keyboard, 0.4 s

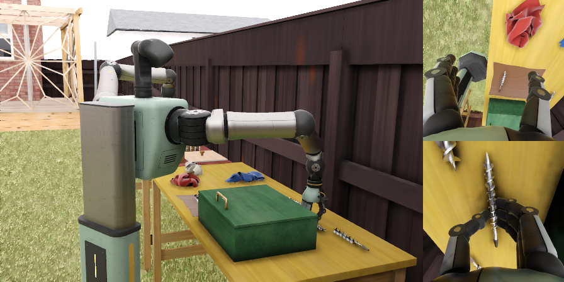R 426 610 1553, 1 100 0, -95 1 -32, 9, tips 0 -14 144, 23 12 146, 0 12 146, -23 12 146. L -218 341 2021, -1 100 -1, 92 1 38, 126, tips 0 76 145, 23 -74 147, 0 -74 147, -23 -74 147. Base. Camera 634, 0 18 98, 100 -1 0

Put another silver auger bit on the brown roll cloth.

R> r40 x9
